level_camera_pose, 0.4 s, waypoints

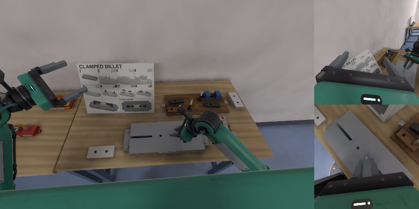R 94 605 296, -44 86 24, 47 0 88, 23. L -280 290 343, 69 7 72, 66 37 -66, 110. Base. Head -4 52. Camera 1544, 0 79 61, 100 0 0
R523651324456586524547500588023 L430573336569507572566537434110 B500500500 E500500

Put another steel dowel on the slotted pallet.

R532644341457587526551500586028 E501500
